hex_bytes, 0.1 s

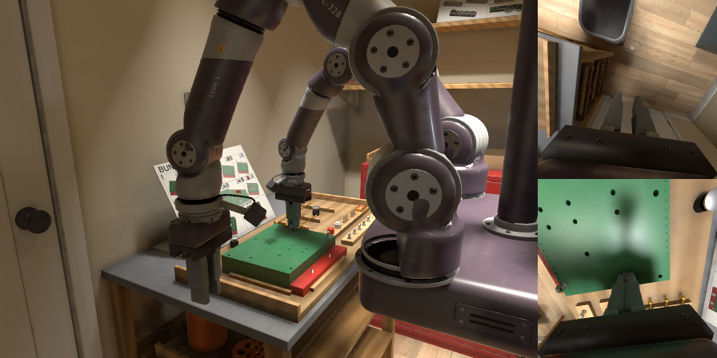R 62 406 1084, 0 100 0, -84 0 54, 5. L -107 315 553, 0 100 0, -44 0 -90, 20. Base. Camera 494, -1 24 97, 100 3 0

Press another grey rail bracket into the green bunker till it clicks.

7FF7F883C800800800FFF8068037FE800800800C84800800800
